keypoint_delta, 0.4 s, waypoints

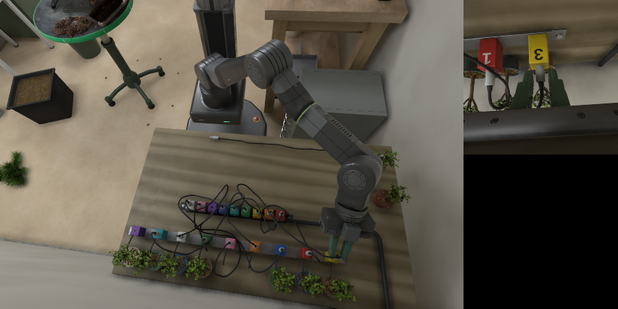R 230 668 14, -9 71 -70, 99 0 -13, 19. Base. Camera 740, -6 91 41, 100 7 0

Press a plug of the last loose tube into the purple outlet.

R500496504500500500500500500 B500500500
